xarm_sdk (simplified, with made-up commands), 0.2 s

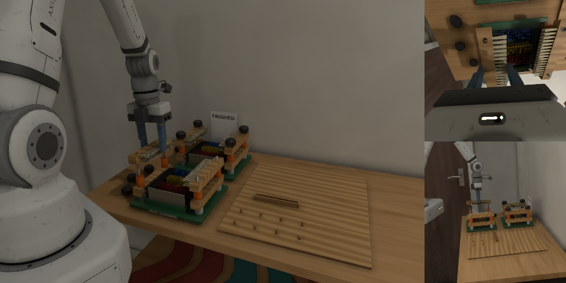R 422 182 156, 0 -6 -100, 34 -94 5, 51. Camera -41 -498 491, 66 65 -38, 69 -72 -2
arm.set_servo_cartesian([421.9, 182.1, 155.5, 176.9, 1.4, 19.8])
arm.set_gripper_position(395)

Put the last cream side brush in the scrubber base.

arm.set_servo_cartesian([422.2, 182.1, 150.3, 177.1, 1.8, 19.8])
arm.set_gripper_position(318)
